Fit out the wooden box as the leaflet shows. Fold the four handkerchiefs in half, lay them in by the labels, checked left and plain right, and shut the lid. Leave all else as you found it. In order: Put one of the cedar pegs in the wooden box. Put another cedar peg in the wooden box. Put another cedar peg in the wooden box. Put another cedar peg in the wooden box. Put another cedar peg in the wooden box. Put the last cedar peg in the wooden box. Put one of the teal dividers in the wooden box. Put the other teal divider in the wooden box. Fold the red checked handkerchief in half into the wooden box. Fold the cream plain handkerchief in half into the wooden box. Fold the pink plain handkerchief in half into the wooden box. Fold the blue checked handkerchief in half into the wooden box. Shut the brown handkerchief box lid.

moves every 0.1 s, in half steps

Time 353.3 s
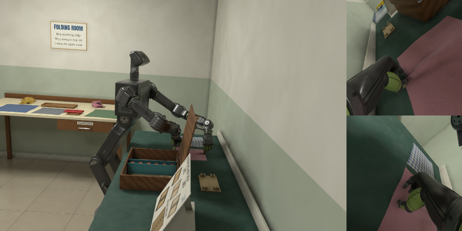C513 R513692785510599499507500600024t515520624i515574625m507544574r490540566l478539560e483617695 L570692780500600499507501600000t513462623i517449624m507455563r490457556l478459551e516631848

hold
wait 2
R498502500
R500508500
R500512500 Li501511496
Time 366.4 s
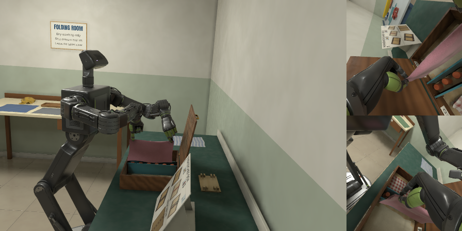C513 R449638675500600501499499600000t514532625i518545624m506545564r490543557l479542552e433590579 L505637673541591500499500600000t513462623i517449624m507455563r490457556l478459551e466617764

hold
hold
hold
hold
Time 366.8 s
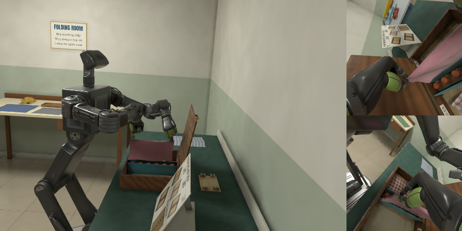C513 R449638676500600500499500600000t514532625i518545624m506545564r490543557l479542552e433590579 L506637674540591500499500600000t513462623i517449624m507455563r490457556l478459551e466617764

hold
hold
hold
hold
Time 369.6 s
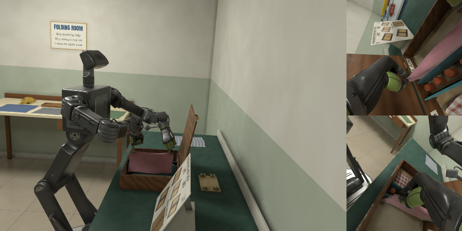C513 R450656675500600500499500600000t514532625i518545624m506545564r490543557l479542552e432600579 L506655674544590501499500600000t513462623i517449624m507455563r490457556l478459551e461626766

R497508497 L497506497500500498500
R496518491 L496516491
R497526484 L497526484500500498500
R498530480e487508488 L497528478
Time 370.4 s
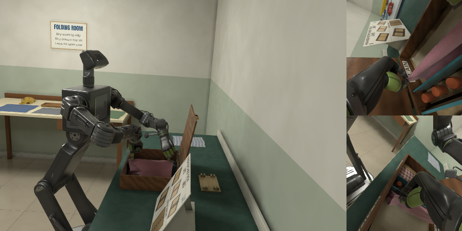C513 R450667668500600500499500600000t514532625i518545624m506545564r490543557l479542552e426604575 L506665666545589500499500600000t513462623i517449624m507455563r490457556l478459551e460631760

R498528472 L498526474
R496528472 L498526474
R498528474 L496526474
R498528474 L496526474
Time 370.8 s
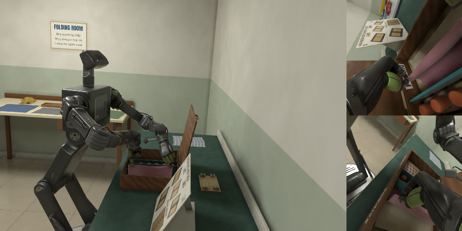C513 R450673662500600500499500600000t514532625i518545624m506545564r490543557l479542552e422607572 L506672660545589501499500600000t513462623i517449624m507455563r490457556l478459551e460634754

R498528474 L498526474
R496526474 L498528474
R496526474 L496528474
R498526474 L496526474
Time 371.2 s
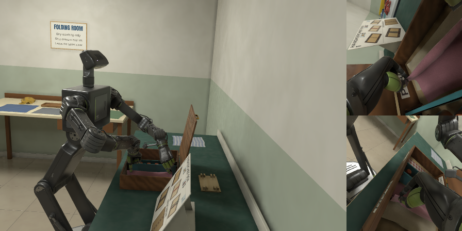C513 R449679656500600500499500600000t514532625i518545624m506545564r490543557l479542552e418609569 L506678654545589501499500600000t513462623i517449624m507455563r490457556l478459551e459637748

R498524472 L498522472
R499520469 L499518467
R499514466 L499514466
R499510466 L497510466
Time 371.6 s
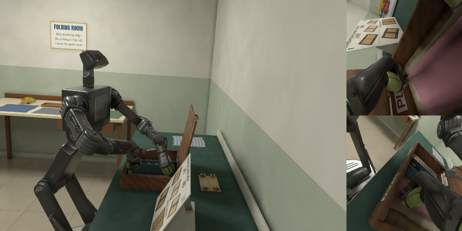C513 R449684649500600500499500600000t514532625i518545624m506545564r490543557l479542552e413610566 L506683647545589501499500600000t513462623i517449624m507455563r490457556l478459551e458639741

R498508472e486496491 L496506472
R498504482e492494493 L498504482
R498500492
hold
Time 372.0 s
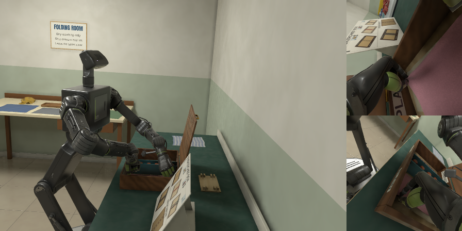C513 R449686644500600500499500600000t514532625i518545624m506545564r490543557l479542552e410609565 L506685643545589501499500600000t513462623i517449624m507455563r490457556l478459551e458639737

L498496502
hold
hold
R498498502
R499498504
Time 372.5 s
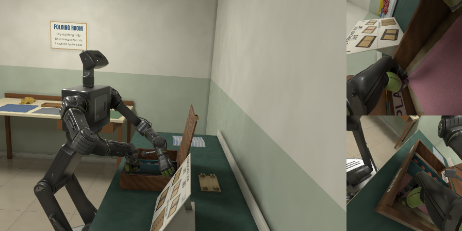C513 R449686644500600500499500600000t514532625i518545624m506545564r490543557l479542552e410609565 L506684643545589500499500600000t513462623i517449624m507455563r490457556l478459551e458639737

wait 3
R498498502t501508498i500497499m500499501r500499501l500500501 Lt504488496i502509496m500500501r500500501
R499498504t501504499i499505501m500499505r500498503 L499498504t503496499i500500499m500502503r500501504l500501501
Rt501499499i497516502m500498508r500497506l501498505 Lt502505501i498490501m500501506r500502508l501502506
Rt501497500i497518502m500499509r500499504l501498507 Lt502508501i498487501m500501506r500501506l500502505
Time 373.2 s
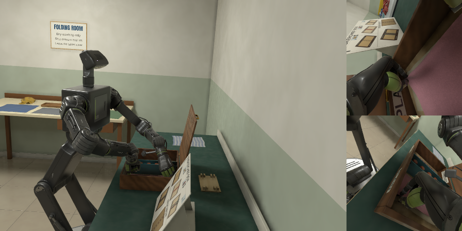C513 R449686644500600500499500600000t515533624i517550625m506543569r490541560l479541554e411610565 L506684643545589500499500600000t514462623i517447624m507456566r490459560l478460553e458639737

Ri498516500m500500506 Lt501510501i498488501l500501503
Ri499508499m500500502r500500502l500499503 Lt500505501i499494501m500500502r500500502l500500502
Rt500499500i500503500m500500501r500500502 Lm500500502r500500502
Rr500500502 Lm500500502l501500502
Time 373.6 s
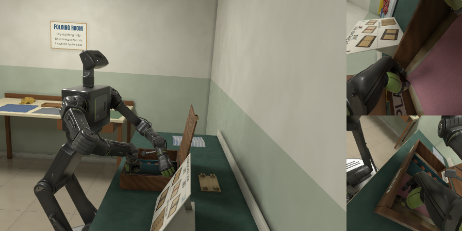C513 R449686644500600500499500600010t515530624i515565625m506543575r490540565l479539560e411610565 L506684643545589500499500600011t515471625i515435626m507456571r490459565l478461558e458639737

Rr500500502 Li500501500m500500502r500501501l501500502
Lm499500502r500501501
R499498504 L499496504m499500502
Lm500500502
R497492505 L499492504
R497486505 L499486504m500500501
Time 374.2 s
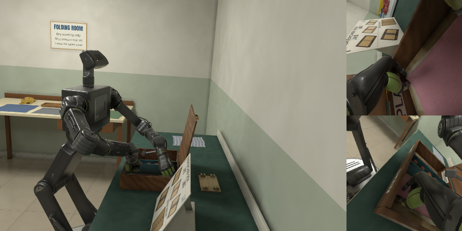C513 R449685645500600500499500600010t515530624i515565626m506543575r490540566l479539560e411609565 L506684643545589500499500600010t515471625i515436626m506457574r490460566l479461559e458639737

R498478502 L499478504
R498468502 L498468502
R498456502 L498456502
R499446504 L497446503
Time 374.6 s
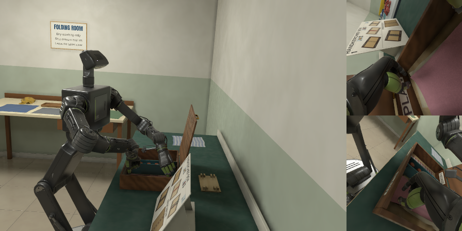C513 R449679645500600500499500600010t515530624i515565626m506543575r490540566l479539560e410607564 L506678643545589500499500600010t515471625i515436626m506457574r490460566l479461559e460637738

R499442506 L497440507
R498440509 L498440509
R497442515e508472498 L499442515
R498444521e515472503 L500444520
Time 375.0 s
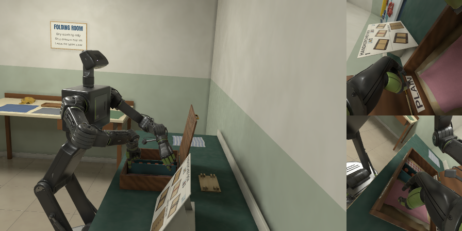C513 R449667646500600500499500600010t515530624i515565626m506543575r490540566l479539560e411601563 L505665645545589500499500600010t515471625i515436626m506457574r490460566l479461559e463633740

R500450527 L499448525
R498458529 L498458529
R497470523 L499472523
R499486513 L499486513
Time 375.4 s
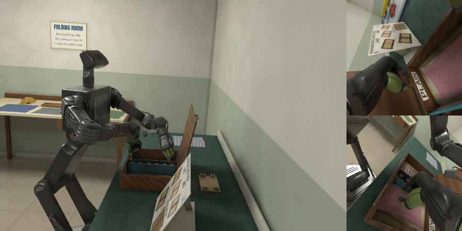C513 R449658651500600500499500600010t515530624i515565626m506543575r490540566l479539560e414598564 L506657650545589500499500600010t515471625i515436626m506457574r490460566l479461559e464629744

hold
hold
hold
L498498500 B500502500
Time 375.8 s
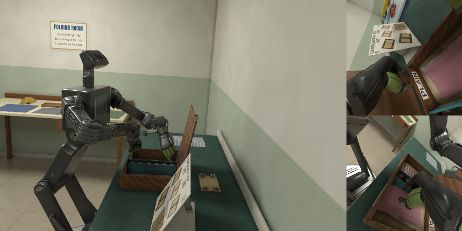C513 R450658652500600500499500600010t515530624i515565626m506543575r490540566l479539560e415598564 L506656650545589500499500600010t515471625i515436626m506457574r490460566l479461559e464629744

B498509501
B496518501
B493528502
B492538503
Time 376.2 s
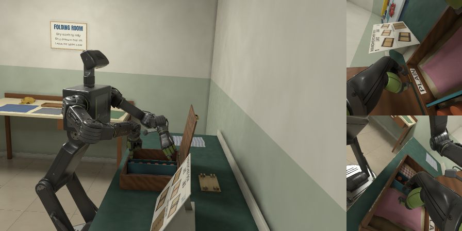C513 R450658658500600500499500600010t515530624i515565626m506543575r490540566l479539560e415598572 L506656657545589501499500600010t515471625i515436626m506457574r490460566l479461559e464629752

B490546504
B488552504
B487557504
B486561505
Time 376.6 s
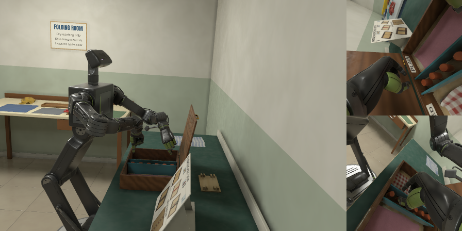C513 R450658683500600500497500600010t515530624i515565626m506543575r490540566l479539560e416598595 L506656682545589501497500600010t515471625i515436626m506457574r490460566l479461559e463629775

B486564505
B485566505
B485566505
B486563505
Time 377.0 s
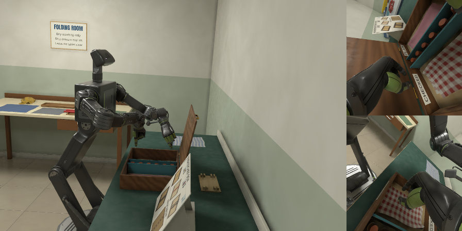C513 R450658713500600500496500600010t515530624i515565626m506543575r490540566l479539560e417598624 L506656713545589502496500600010t515471625i515436626m506457574r490460566l479461559e462629805

B487560505
B487555504
B489550504
B491542503
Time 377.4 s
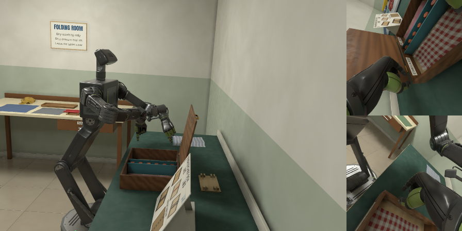C513 R449658739500600500495500600010t515530624i515565626m506543575r490540566l479539560e418598649 L505656740545589502495500600010t515471625i515436626m506457574r490460566l479461559e460629831

B492534503
B494525502
B496516501
B499507501
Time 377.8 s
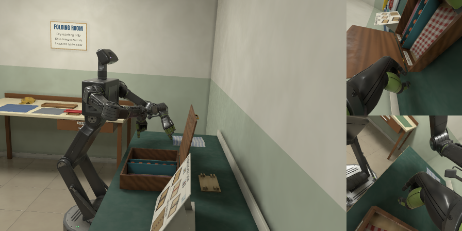C513 R449658752500600499494501600010t515530624i515565626m506543575r490540566l479539560e418598662 L505656753545589502494501600010t515471625i515436626m506457574r490460566l479461559e459629844

B505506501
B514512502
B524522504
R506500511 B533531506
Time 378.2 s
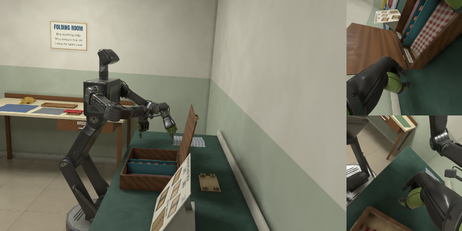C513 R454658754500600500494500600010t515530624i515565626m506543575r490540566l479539560e425598666 L510656755546589503493500600010t515471625i515436626m506457574r490460566l479461559e465629848

B540538507
B544542508
B546543508
B545542507
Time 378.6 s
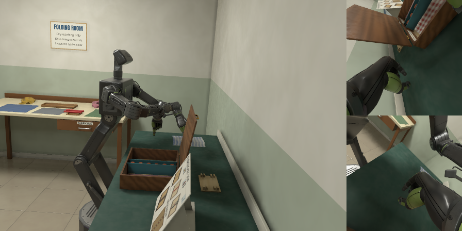C513 R477658772500600500491500600010t515530624i515565626m506543575r490540566l479539560e449598682 L533657775545589504491500600010t515471625i515436626m506457574r490460566l479461559e484629865

B542540507
B536535507
B530528505
B521520503
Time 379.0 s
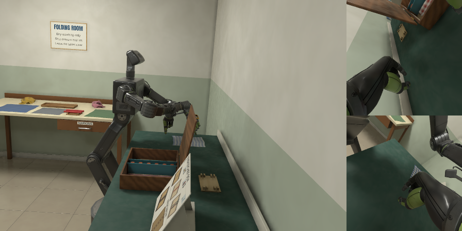C513 R496658787500600500489500599010t515530624i515565626m506543575r490540566l479539560e469598696 L552657791545589504489501599010t515471625i515436626m506457574r490460566l479461559e501629880

B511511502
hold
hold
hold
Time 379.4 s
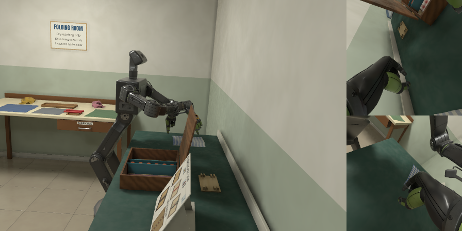C513 R498658789500600500489500599010t515530624i515565626m506543575r490540566l479539560e472598698 L554656793545589505489500599010t515471625i515436626m506457574r490460566l479461559e504629882

hold
hold
hold
hold
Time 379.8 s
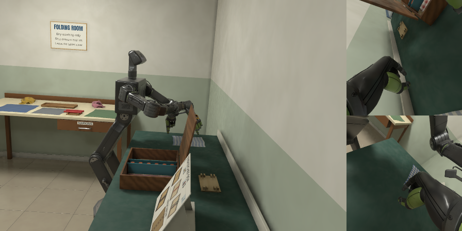C513 R499658789500600500489500599010t515530624i515565626m506543575r490540566l479539560e473598698 L555657793545589505489500599010t515471625i515436626m506457574r490460566l479461559e504629882

hold
hold
hold
R502504518t500490500i500509500 L504504518500500502500t500510500i500490500
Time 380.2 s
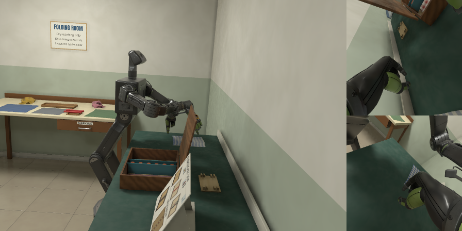C513 R498658789500600500489500599010t515530624i515565626m506543575r490540566l479539560e472598698 L554656793545589505489500599010t515471625i515436626m506457574r490460566l479461559e504629882

R506510536 L510510533499502506500
R510516553500502500500 L514516551499502510500
R511520561 L517518558499502512500
R511522563500502500500 L517520562497502512500
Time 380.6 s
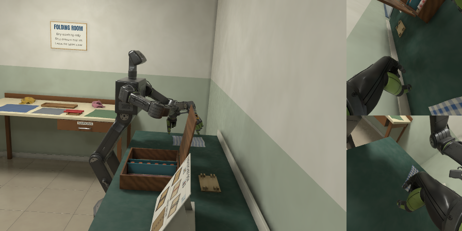C513 R500661798500600500490500599024t515520624i516574626m506543575r490540566l479539560e480601705 L557660802539592504490500599024t515480625i515426626m506457574r490460566l479461559e503629889

R511520563 L515520561497502512500
R511520563500504498500e543510556 L515520561499502512500
R511520563 L517520560499502512500
R511520563 L517522560499502512500
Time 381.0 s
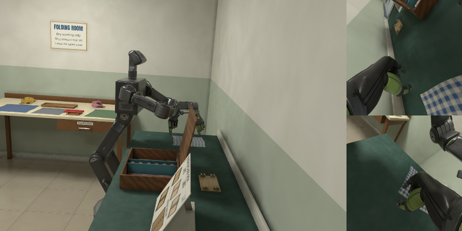C513 R503666812500600499492501600024t515520624i516574626m506543575r490540566l479539560e489604717 L561665815531595503492500600025t515481625i515426626m506457574r490460566l479461559e500628896

R511522563500502500500 L517520560499502512500
R511522561 L517520560499502512500
R511520561502504500500 L517520558499502512500
R511520561 L517520558499502512500
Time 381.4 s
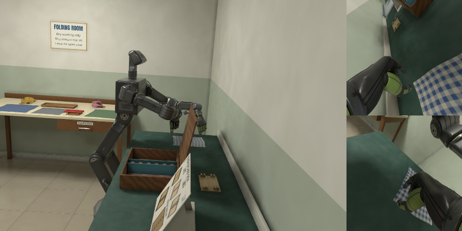C513 R506671826499600499493501600024t515520624i516574626m506543575r490540566l479539560e495608730 L565670828522598501493500600025t515481625i515426626m506457574r490460566l479461559e499628901

R511520561502502498500 L517520558501504512500
R511520561500502498500 L517522558501502512500
R511520561e516510567 L517520558499502512500
R513520561500502498500 L517520558499502512500
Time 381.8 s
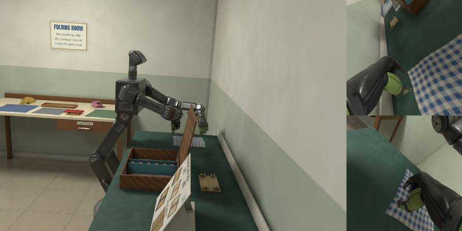C513 R509676839499600499495501600024t515520624i516574626m506543575r490540566l479539560e498612743 L568675842512599501495500600025t515481625i515426626m506457574r490460566l479461559e499627901

R511520561502504498500 L517520558499502512500
R511520559 L516520557499502512500
R511520557 L516518555501502512500
R507514545500502500500e494524551 L513514543501502510500
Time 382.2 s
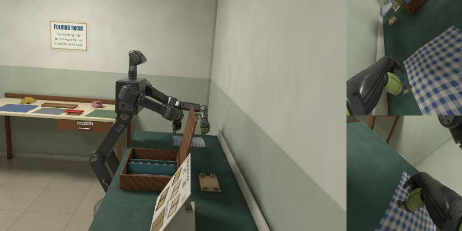C513 R512681853500600500496500600024t515520624i516574626m506543575r490540566l479539560e499616757 L572680854503600500497500600025t515481625i515426626m506457574r490460566l479461559e502624898

R503510530e490528533 L507508529501502506500
R502504514e492520517 L501502512
hold
hold
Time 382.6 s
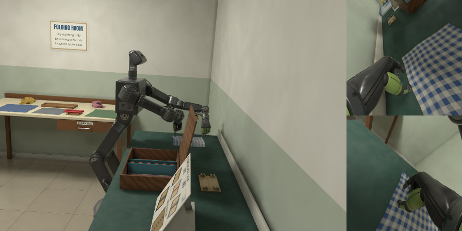C513 R513683857500600499497501600024t515520624i516574626m506543575r490540566l479539560e498619762 L573682859500600500498500600025t515481625i515426626m506457574r490460566l479461559e504623896

hold
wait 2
R498496496
R497496494
hold
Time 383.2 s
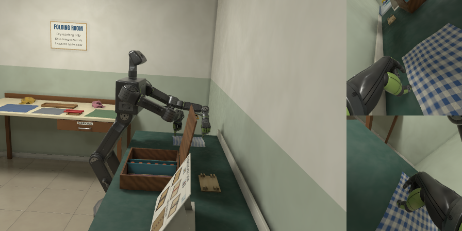C513 R513683857500600499497501600024t515520624i516574626m506543575r490540566l479539560e498619761 L573682859500600500498500600025t515481625i515426626m506457574r490460566l479461559e504623896

hold
hold
R500508498 L496508498
R502520498e489524505 L498520496
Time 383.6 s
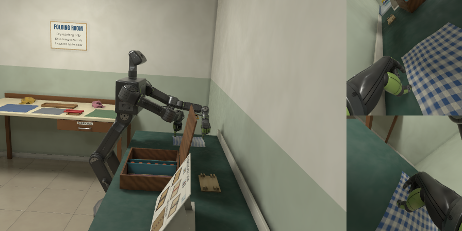C513 R513684857500600499497501600024t515520624i516574626m506543575r490540566l479539560e497620761 L573684859500600500497500600025t515481625i515426626m506457574r490460566l479461559e504623896

R504532496e481538506 L497530494
R504534496e483534508 L497532494
R502530496 L496528496
R500520498 L496518496
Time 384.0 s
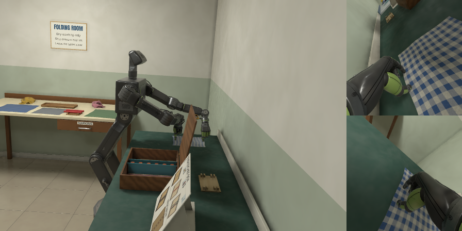C513 R514691856500600499497501600024t515520624i516574626m506543575r490540566l479539560e494626762 L573690858500600500498500600025t515481625i515426626m506457574r490460566l479461559e504624891

R498508500 L496508498
hold
R498498498
hold
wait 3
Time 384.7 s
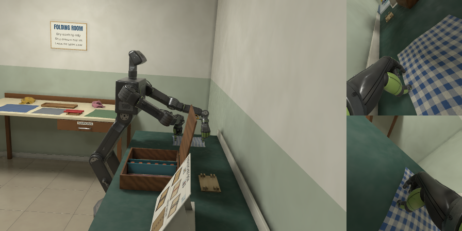C513 R514692856500600499497501600024t515520624i516574626m506543575r490540566l479539560e494627763 L573691858500600500498500600025t515481625i515426626m506457574r490460566l479461559e504625891

L496494496
hold
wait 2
R498500498 L496498498
R498502498 L496502498
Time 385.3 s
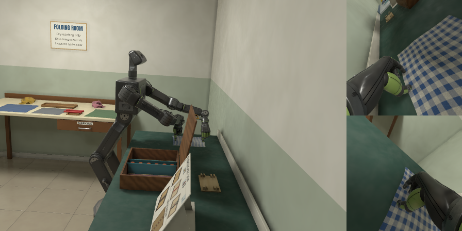C513 R514692856500600499497501600024t515520624i516574626m506543575r490540566l479539560e494627763 L573691858500600500498500600025t515481625i515426626m506457574r490460566l479461559e504625891

R498504498 L496504498
R498506498 L498504498
R496506498 L498504498
L496506498
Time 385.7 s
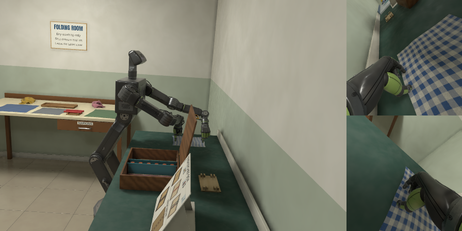C513 R514693856500600500497500600024t515519624i515573625m506543575r490540566l479539560e494627763 L573692858500600500498500600025t515481625i515426626m506457574r490460566l479461559e505625889

R498508498i499501500 Lt500499500
Lt500498499
Rt500501500
hold
R498506496t501502500 Li499499500
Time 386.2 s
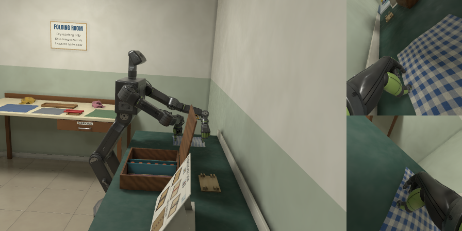C513 R514693857500600500497500600025t515519624i515573625m506543575r490540566l479539560e494628763 L573692857500600500498500600024t515480624i515427625m506457574r490460566l479461559e505625889

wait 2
Rt501506500i500496500 Lt500496500i499504500
Li500504500
Ri500495500 Li500505500
Rt500501500i500494500 L498506502t500496500i500505500
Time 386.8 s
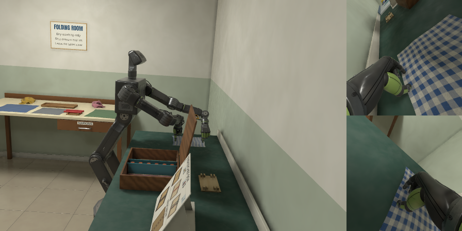C513 R514693856500600500497500600023t515520625i515572626m506543575r490540566l479539560e494627763 L573692857500600500498500600021t515478624i515428626m506457574r490460566l479461559e505625889

Ri500494500 Li500505500
Ri500493500 Lt500496500i500506500
Ri501492500 Lt500496500i500507499
Ri501491499 Lt500496500i500507499
Ri501490499 Lt500496500i500503499
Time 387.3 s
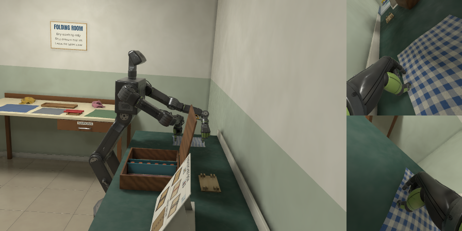C513 R514693857500600501497499600022t514519625i515569627m506543575r490540566l479539560e493628763 L573692857500600499498501600016t515475624i515430626m506457574r490460566l479461559e505624889

Ri501489499 Lt500496500
Lt500496500
Ri501488499 Lt499496500i500501500
R499510490i502487499 Lt499498499i500504499
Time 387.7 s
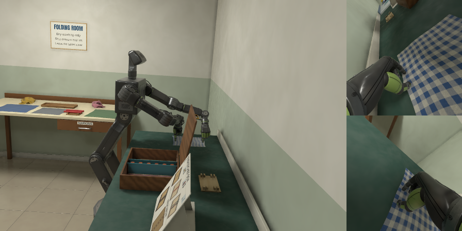C513 R514693857500600501497499600020t515520625i515566627m506543575r490540566l479539560e493628763 L573692858500600500498500600014t516472625i515430626m506457574r490460566l479461559e505624889

Ri502486498 Lt500493498i501508498m500500498r500500498l500500499
R499510490i502484497 Lt500490497i501512497m500500497r500500497l500500497
Ri502485497 Li501510498m500500497l501500497
L496504496m500500497r500500497
